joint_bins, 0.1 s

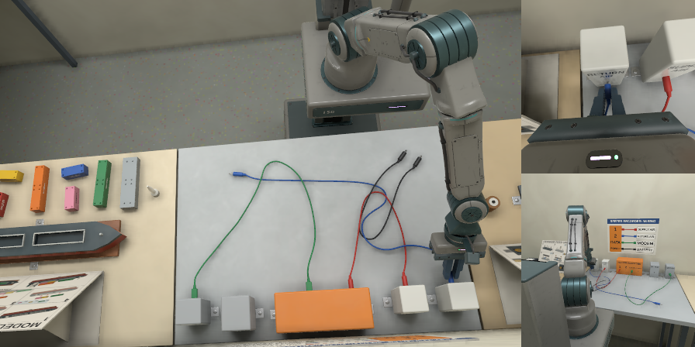R joints -22 38 0 104 113 -13 84, 657 186 55, 56 0 -83, 1 -100 1, 11. Torso joints 529. Base. Camera 770 -170 1155, -34 -9 -94, 3 99 -10

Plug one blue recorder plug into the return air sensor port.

132 129 132 126 130 126 124 0 128 128 128 128
